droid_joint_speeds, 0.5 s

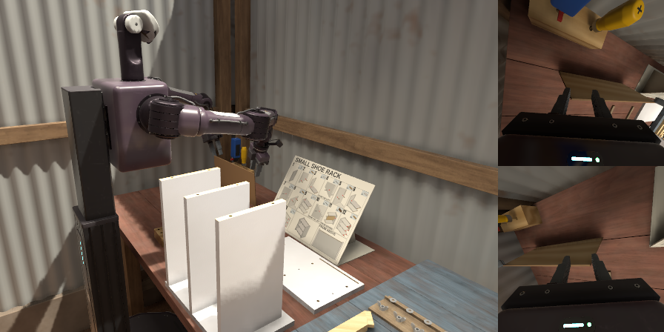R joints 80 6 -87 55 -67 4 145, 592 71 175, 6 38 -92, -12 -91 -39, 41. L joints 96 53 -117 59 -61 35 -64, 581 396 176, 10 -38 -92, 22 -89 39, 41. Torso joints 750. Base. Camera -318 -1222 711, 53 79 -31, 83 -56 1

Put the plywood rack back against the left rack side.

[0.09, -0.27, -0.23, -0.51, -0.10, 0.47, -0.74, 0.64, 0.00, 0.00, 0.00, -0.01, 0.00, 0.01, -0.01, 0.64, 0.000, 0.000, 0.000, 0.000]
